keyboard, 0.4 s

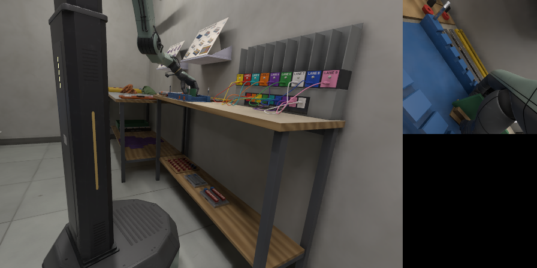R -75 55 1391, 23 94 -25, 82 -4 57, 22, tips 19 34 148, 27 76 150, 5 76 149, -16 71 145. Base. Camera 934, 2 23 97, 100 -7 0

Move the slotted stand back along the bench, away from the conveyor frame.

> d1 f1 s3 i8 q1 j7 z17 thumb 1 -8 1 index 0 8 0 middle 0 8 1 ring 0 13 1
